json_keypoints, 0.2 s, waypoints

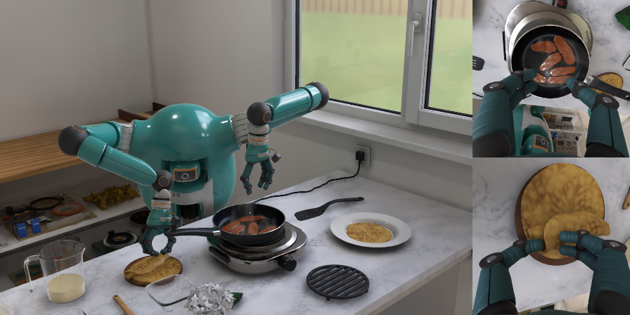R 485 -92 813, 36 -11 -93, 66 -68 33, 22, tips 0 -20 130, 12 19 131, -12 19 131. L 470 225 1020, -5 -5 -100, 66 -75 0, 45, tips 0 32 145, 12 -30 146, -12 -30 146. Base. Camera 2057 53 1662, -94 7 -32, 8 100 -3
{"right": {"points": [442.7, -79.2, 924.4, 471.6, -77.9, 806.1, 499.2, -106.2, 819.9], "thumb": [0.0, -20.2, 129.6], "index": [11.5, 18.8, 130.7], "middle": [-11.5, 18.8, 130.5]}, "left": {"points": [475.9, 230.7, 1139.3, 491.4, 200.5, 1019.7, 448.5, 249.4, 1019.5], "thumb": [0.0, 31.8, 145.3], "index": [11.5, -30.3, 146.4], "middle": [-11.5, -30.4, 146.3]}, "base": [0.0, 0.0, 0.000]}

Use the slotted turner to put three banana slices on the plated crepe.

{"right": {"points": [435.1, -72.8, 929.4, 460.1, -67.5, 809.2, 495.4, -103.7, 826.9], "thumb": [0.0, -25.2, 129.6], "index": [11.5, 24.3, 130.7], "middle": [-11.5, 24.3, 130.5]}, "left": {"points": [475.9, 230.6, 1139.4, 491.4, 200.5, 1019.8, 448.4, 249.4, 1019.6], "thumb": [0.0, 31.5, 145.3], "index": [11.5, -30.1, 146.8], "middle": [-11.5, -29.8, 146.2]}}
